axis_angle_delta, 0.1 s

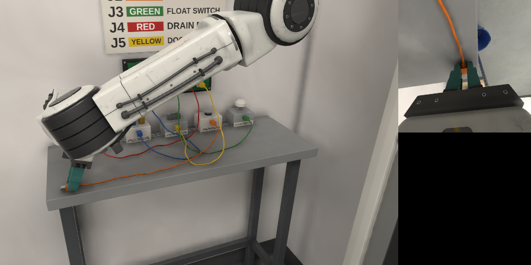R 648 373 867, 0 35 -94, -100 1 0, 17. Base. Camera -176 353 1371, 84 -36 -42, -38 -92 2

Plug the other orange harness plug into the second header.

position: 0.0 -0.2 1.3; rotation: -0.01 0.01 -1.00 1.0; gripper: 0.0
base: 0.0 0.0 0.0
